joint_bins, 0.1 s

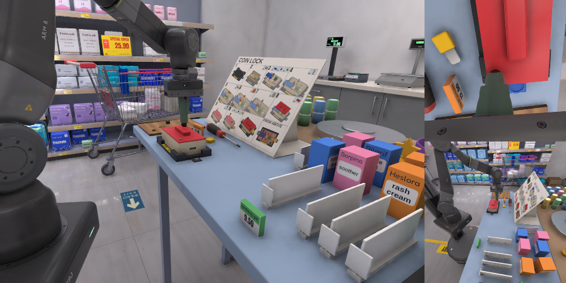R joints -51 27 89 0 63 -58, 395 314 75, 0 0 -100, -94 -33 0, 0. Torso joints 378. Base. Camera 370 -440 266, 14 93 -33, 99 -14 3

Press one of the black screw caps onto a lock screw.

128 129 129 128 126 128 0 128 128 128 128
